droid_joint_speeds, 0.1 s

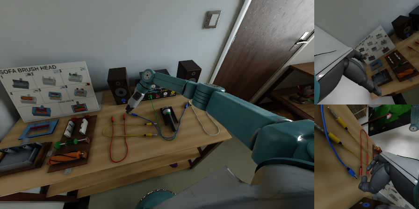R joints 76 20 -70 57 108 -68 -114, 595 -51 60, 37 30 -88, -62 78 1, 11, tips 18 28 107, 17 66 108, 6 43 74. L joints 102 73 -39 113 88 -109 36, 418 379 418, 0 0 -100, -100 0 0, 96, tips 15 12 123, 21 -106 124, 4 -106 125. Torso joints 257. Base. Head -23 47. Camera 162 -31 531, 63 -27 -73, -39 -92 0

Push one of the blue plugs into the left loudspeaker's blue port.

[-0.01, -0.07, 0.04, -0.22, 0.07, -0.24, -0.35, 0.88, 0.000, 0.000, 0.000, 0.000, 0.000, 0.000, 0.000, 0.000, 0.000, 0.00, 0.00, 0.00, 0.00, 0.00, 0.00, 0.00, 0.00, 0.000, 0.000, 0.000, 0.000, 0.000, 0.000, 0.000, 0.000, 0.000, 0.000, 0.000, 0.000, 0.00, 0.00, 0.00]
